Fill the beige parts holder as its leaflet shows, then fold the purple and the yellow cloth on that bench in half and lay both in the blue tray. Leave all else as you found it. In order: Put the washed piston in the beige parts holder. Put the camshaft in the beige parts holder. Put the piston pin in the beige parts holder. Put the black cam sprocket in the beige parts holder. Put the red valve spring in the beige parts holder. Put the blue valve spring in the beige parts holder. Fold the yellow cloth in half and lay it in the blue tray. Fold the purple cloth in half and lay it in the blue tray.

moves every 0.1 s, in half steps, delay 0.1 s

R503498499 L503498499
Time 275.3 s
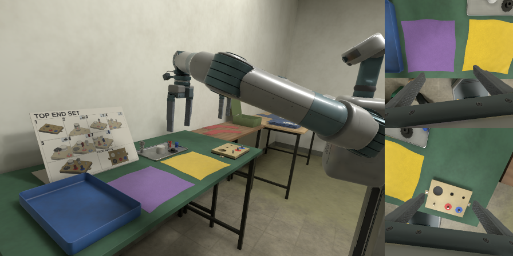C513 R554555588500600500547500588128e638499599 L489551472500600500546500589128e521495394

B503499498
B510498491
B521496483
B531494474
B540492468
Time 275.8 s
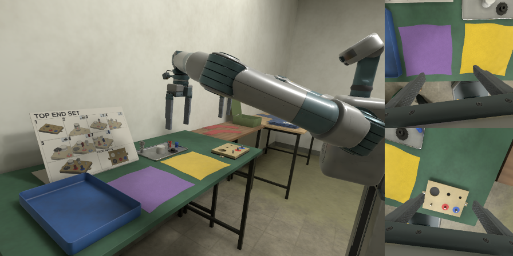C513 R554555597500600500550500586128e638499605 L485551484500600500550500586128e513495405

B546490462
B549489460
B548489459
B546490461
B542491465
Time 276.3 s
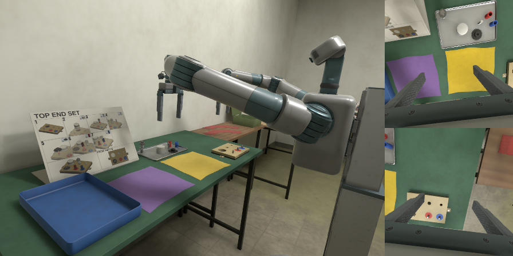C513 R558556629500600500562500578128e643499624 L473551527500600500562500579128e491495443

B535493471
B526495477
B516497486
hold
hold
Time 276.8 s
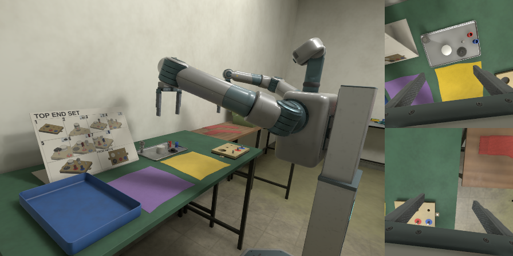C513 R562556644500600499567500574128e647499633 L470551548500600499567500574128e482495463

hold
R499498497
hold
hold
hold
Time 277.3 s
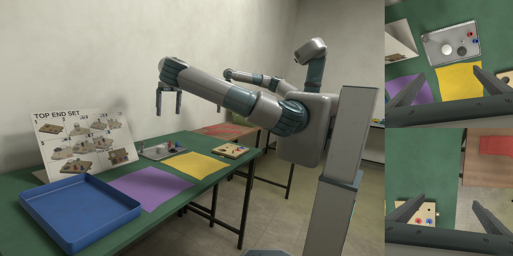C513 R562556644500600500567500574128e646499633 L470551547500600500567500574128e482495463

hold
R532496511 L495528502500498500487
R562498528 L486562510500496500472
R591500547 L474598519500492500500
R607500557 L471614522500492500484
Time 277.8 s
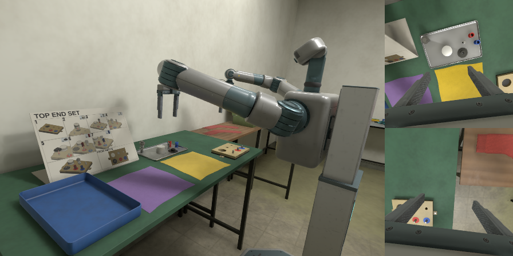C513 R569556647500600500567500574128e653500634 L468559549500600500566500575100e481499465

R615498560 L470620523502490501500
R617496558e594516504 L471620522502490501490
R618496557e589512500 L472608518502492501500
R618498557 L476588515501494503500
R618498557 L484556509
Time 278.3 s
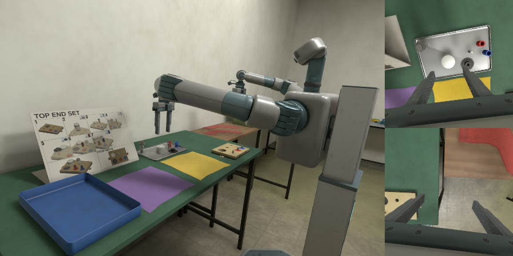C513 R593555660500600500567500574128e674503635 L462582553501600500561500579074e480512469

R615498558 L492528504
R605498552 L498508499500498500500
R587498541
R555498524
R528498512
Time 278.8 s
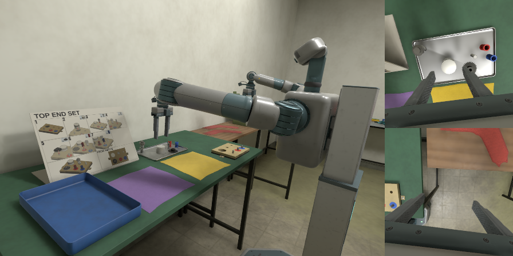C513 R613556670499600500567501574128e688507634 L461586554500600500560500580074e480514471

hold
hold
hold
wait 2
R500496494 L501496496
R500494494 L502496494
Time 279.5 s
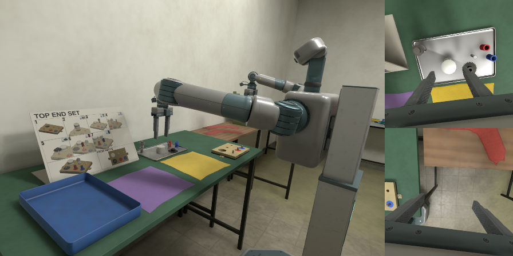C513 R614556671500600500567500574128e688507633 L461586554500600500560500580074e480514471

hold
hold
R501496496
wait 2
L501518498
L498536499502500501500
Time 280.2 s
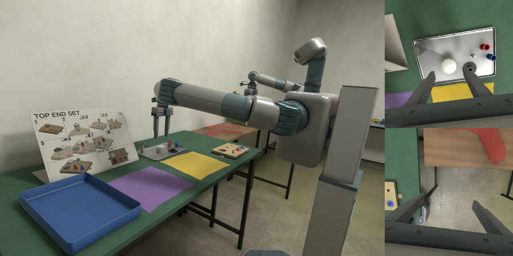C513 R614555670500600500567500574128e689507633 L461586554500600500560500580074e480514470

L498550499e499524508
L498546499
L501532498
hold
hold
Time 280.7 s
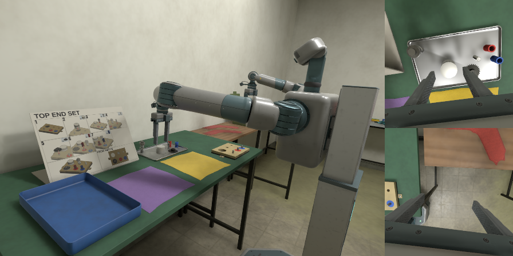C513 R614555670500600500567500574128e689507633 L461595554500600500560500580074e479518470

hold
hold
L499516497
L499534497
L499550497
L499550497
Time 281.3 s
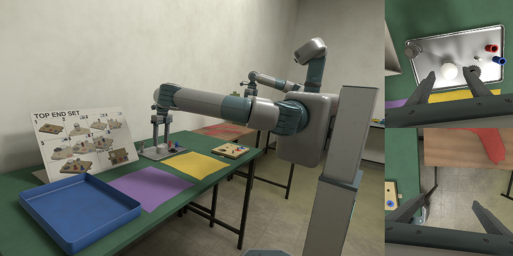C513 R614555670500600500567500574128e689507633 L461599554500600500560500580074e479520471

L501536498
hold
hold
L501498496500500500464
hold
hold
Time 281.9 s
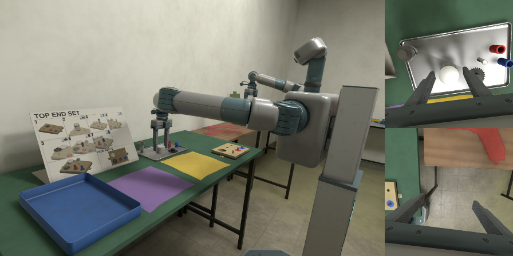C513 R614555670500600500567500574128e689507633 L461604554500600500560500580074e479523471

hold
hold
hold
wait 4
L513464500
L532434505
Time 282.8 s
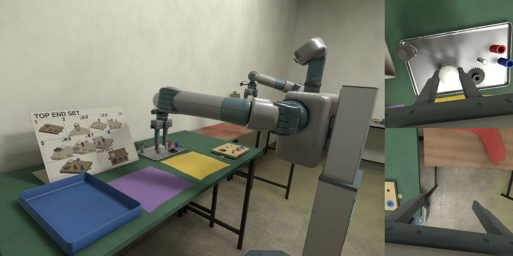C513 R614555670500600500567500574128e689507633 L461604554500600500560500580049e479522471

L570428512
L606448518
L634476524e510476525
L643490527e513478534
L648496527e515486541
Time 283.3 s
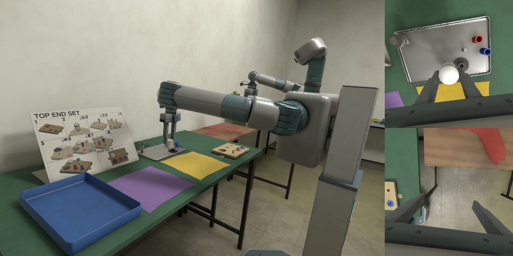C513 R614555670500600500567500574128e689508633 L478594558499600500560500580049e480515473

L648498525e518490551
L648498525
L646498524
L646498526
L648498527
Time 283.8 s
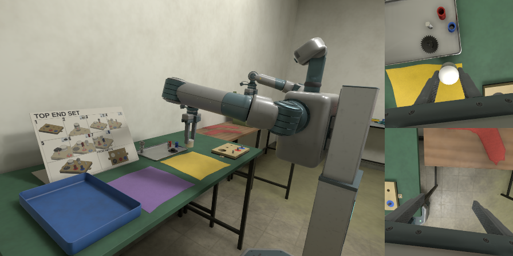C513 R614555670500600500567500574128e689507633 L508593564499600500560500580049e485513484

L648498527
L648498527e547492584
L646498526e552490586
L644500525
L624508521
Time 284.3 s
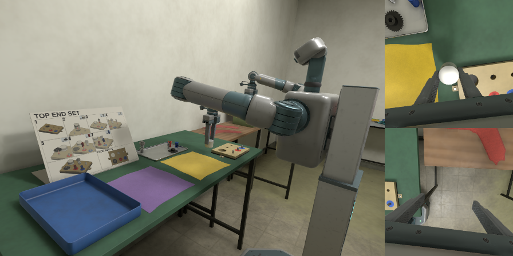C513 R614555670500600500567500574128e688507633 L538594570499600500560500580049e494511501

L598518516
L561518509
hold
hold
hold
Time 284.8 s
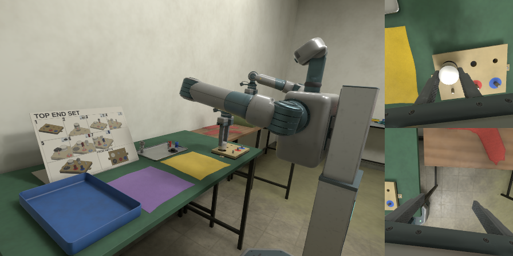C513 R614555670500600500567500574128e688507633 L554596573500600500560500580049e500512509

hold
hold
L501500498
L498504499
L498508499
L499510497
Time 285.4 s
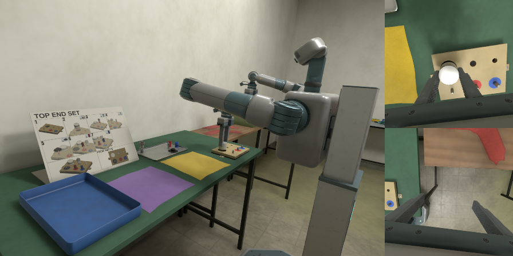C513 R614555670500600500567500574128e688507633 L554597573500600500560500580049e500513509

L501510498
L501510498
L501510498
L499510497
L499512496
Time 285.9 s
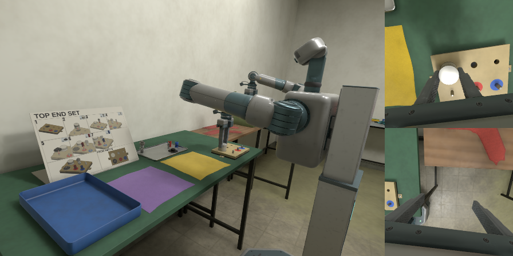C513 R614555670500600500567500574128e688507633 L554600573500600500560500580049e500514510

L499512496
L501512496
L501510498
L501508498500500500517
hold
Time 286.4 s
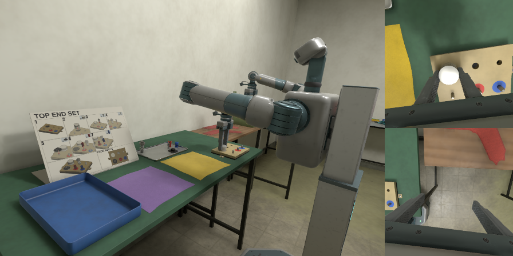C513 R614555670500600500567500574128e688507633 L554602573500600500560500580049e500516510

hold
hold
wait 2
L491466495
L475436491
L440426485
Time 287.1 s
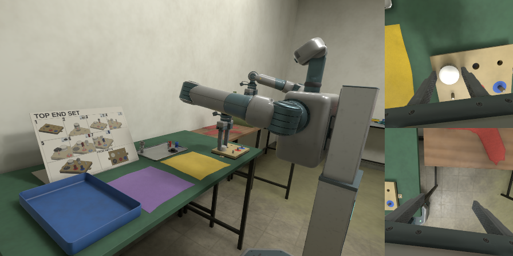C513 R614555670500600500567500574128e688507633 L553599573500600500560500580066e499514509

L408442478
L380464472e452484426
L368478470500500500497e451492421
L365484469e455496423
L365488469
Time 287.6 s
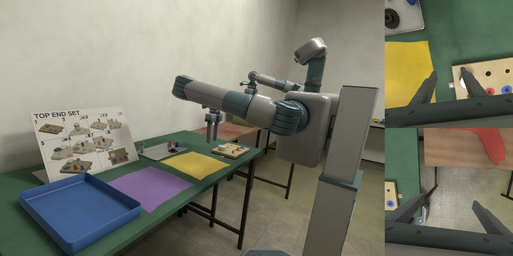C513 R614555670500600500567500574128e688507633 L530591568500600500560500580063e490510494

L365488469
L365488469
L363488468
L363488468499500502497
L365488469
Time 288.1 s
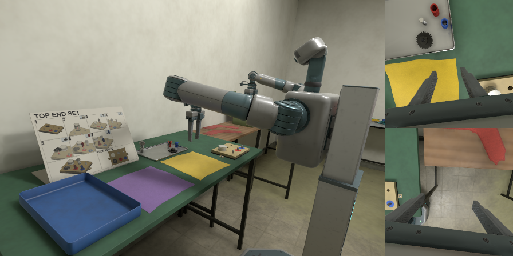C513 R614555670500600500567500574128e689507633 L502589562500600500560500580059e483511480

L365488469
L365488469e489504466
L365488469e491504471
L365486469e494504481
L365486469502500501497e495508485
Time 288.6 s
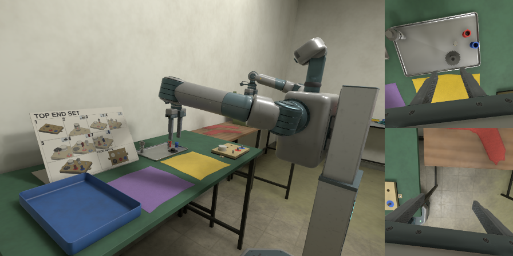C513 R614555670500600500567500574128e689507633 L475587557500600500560500580060e480512472

L365486469
L365488469
L365488469
L368492470
L388502475
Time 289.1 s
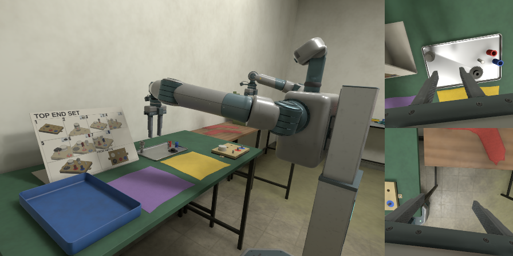C513 R614555670500600500567500574128e689507633 L447584551501600501560499580057e480514472

L412514479
L448514486
L475510491
hold
hold
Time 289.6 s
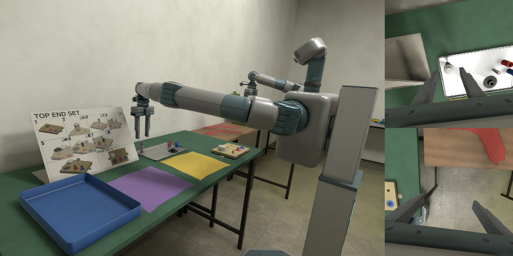C513 R614555670500600500567500574128e689507633 L435586549500600500560499580057e481517476

hold
L501498498
L501510498
L501532498
L501552498
L501562498
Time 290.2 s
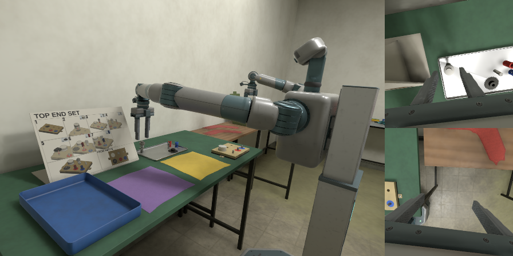C513 R614555670500600500567500574128e689507633 L435590549500600500560500580057e481519476

L501554498
L503534499
hold
hold
L501498496500500500463
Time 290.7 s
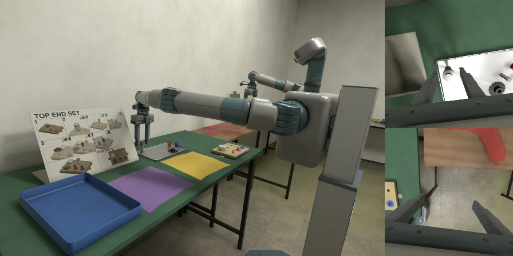C513 R614555670500600500567500574128e689507633 L435598549500600500560500580057e480523476

hold
hold
hold
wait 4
L501462496
L505426498
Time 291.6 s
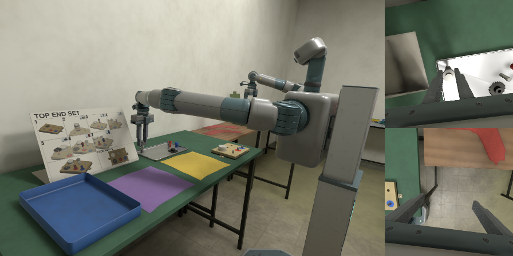C513 R614555670500600500567500574128e689507633 L435597549500600500560500580030e480523476

L530400506
L562404516
L596434528e503456491
L620464534e503468499
L631486538e504478506
